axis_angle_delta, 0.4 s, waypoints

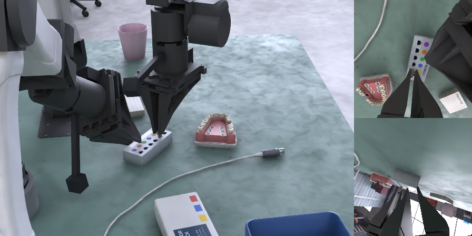R 192 127 886, 62 52 -59, -78 40 -47, 16. L 237 139 899, 0 0 -100, -79 62 0, 8. Camera 195 -675 1359, 8 87 -48, 99 -11 -3

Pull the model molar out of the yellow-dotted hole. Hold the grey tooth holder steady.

right position: 0.0 0.0 0.0; gripper: 1.5
left position: -0.1 0.1 1.4; rotation: 0.07 0.08 0.99 0.2; gripper: 0.0
